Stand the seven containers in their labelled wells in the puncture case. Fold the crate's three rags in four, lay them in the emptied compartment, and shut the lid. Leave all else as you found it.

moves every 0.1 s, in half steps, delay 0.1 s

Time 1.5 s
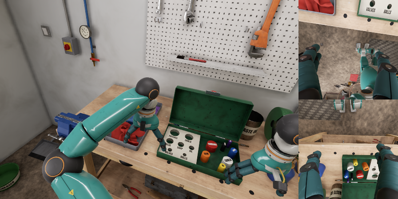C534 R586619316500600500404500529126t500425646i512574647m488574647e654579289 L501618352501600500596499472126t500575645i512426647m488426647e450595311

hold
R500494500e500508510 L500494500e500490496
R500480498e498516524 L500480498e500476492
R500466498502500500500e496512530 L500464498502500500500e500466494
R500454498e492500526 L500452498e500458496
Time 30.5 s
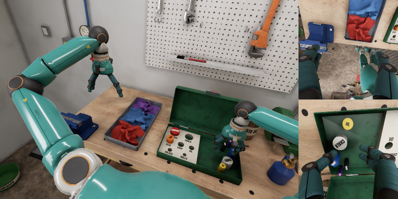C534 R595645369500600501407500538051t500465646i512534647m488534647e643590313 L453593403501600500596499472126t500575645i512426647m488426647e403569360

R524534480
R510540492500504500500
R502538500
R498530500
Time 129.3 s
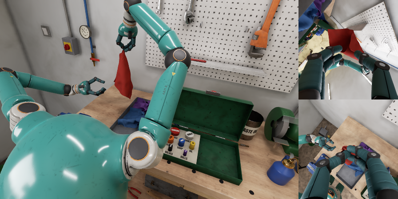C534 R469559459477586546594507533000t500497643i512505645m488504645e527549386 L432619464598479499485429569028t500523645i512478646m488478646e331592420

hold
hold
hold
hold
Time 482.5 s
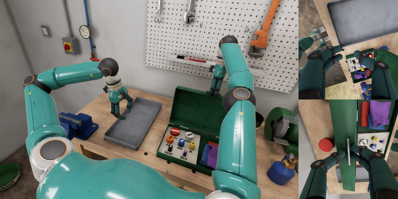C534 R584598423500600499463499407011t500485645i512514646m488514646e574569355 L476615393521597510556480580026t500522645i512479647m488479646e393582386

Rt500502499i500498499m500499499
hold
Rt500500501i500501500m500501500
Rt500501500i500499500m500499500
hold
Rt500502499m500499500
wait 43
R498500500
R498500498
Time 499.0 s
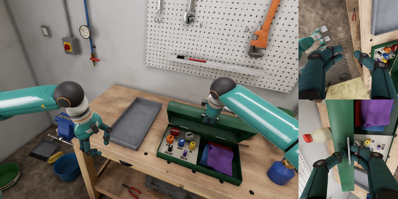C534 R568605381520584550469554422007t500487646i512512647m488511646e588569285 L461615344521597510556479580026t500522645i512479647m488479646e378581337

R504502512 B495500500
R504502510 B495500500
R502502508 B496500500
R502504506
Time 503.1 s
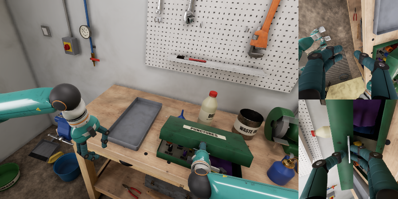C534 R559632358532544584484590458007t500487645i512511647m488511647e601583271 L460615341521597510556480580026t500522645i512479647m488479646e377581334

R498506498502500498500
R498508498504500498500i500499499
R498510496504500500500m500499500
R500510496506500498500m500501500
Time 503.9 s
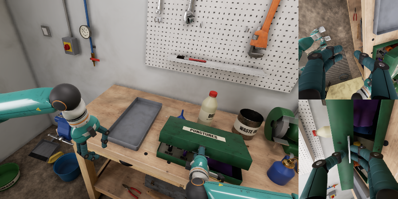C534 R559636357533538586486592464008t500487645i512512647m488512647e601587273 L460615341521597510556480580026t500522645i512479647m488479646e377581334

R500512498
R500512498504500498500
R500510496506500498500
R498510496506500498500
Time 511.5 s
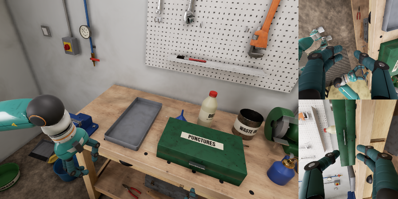C534 R545653319535512593495599489039t500471645i512528647m488528646e592614267 L455614324521597510557479580026t500522645i512479647m488479646e373581318

hold
hold
hold
hold
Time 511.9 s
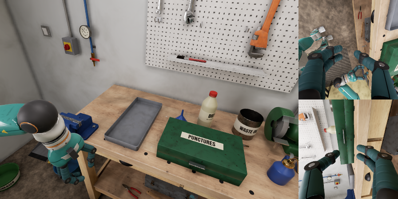C534 R544654317535513593495599488039t500471645i512528647m488528646e591614263 L455615322521597510556480580026t500522645i512479647m488479646e371581314

hold
hold
hold
hold
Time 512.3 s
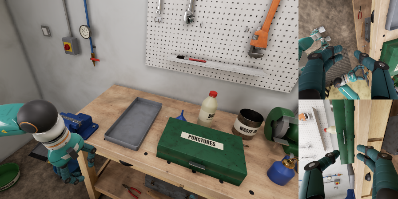C534 R544654317535512593495599489039t500471645i512528647m488528646e591614263 L455615321521597510556480580026t500522645i512479647m488479646e372581315

hold
hold
hold
hold
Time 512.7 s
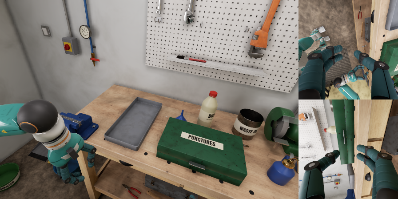C534 R544654317535512593495599489039t500471645i512528647m488528646e591614263 L455615321521597510556480580026t500522645i512479647m488479646e372581314

hold
hold
hold
hold
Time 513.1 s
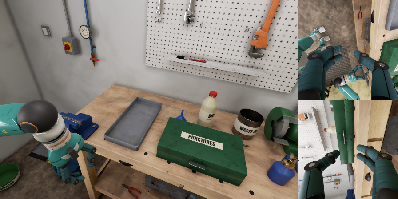C534 R544654317535512593495599489039t500471645i512528647m488528646e591614263 L455615321521597510556480580026t500522645i512479647m488479646e372581314

hold
hold
hold
hold
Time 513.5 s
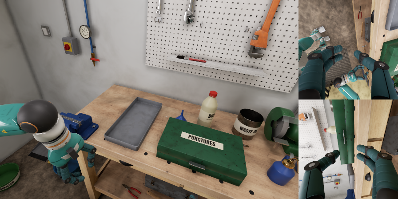C534 R544654317535512593495599488039t500471645i512528647m488528646e591614263 L455615321521597510556480580026t500522645i512479647m488479646e372581314

done
